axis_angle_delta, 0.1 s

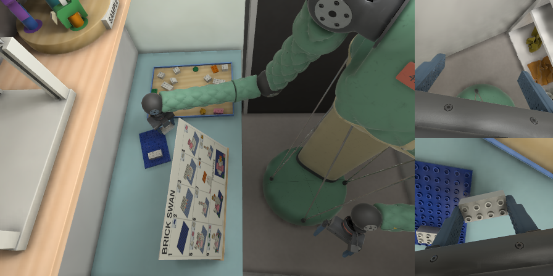R 388 -701 58, 0 0 -100, -98 22 0, 62. L 362 144 -11, 50 0 -86, 0 -100 0, 110. Base. Camera 595 -147 1049, -26 -33 -91, -62 77 -11

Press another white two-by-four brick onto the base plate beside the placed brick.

right position: 5.5 0.2 -0.1; rotation: -0.04 -0.01 -1.00 11.0; gripper: 5.2
left rotation: 0.21 -0.96 -0.18 0.1
base: 0.0 0.0 0.0
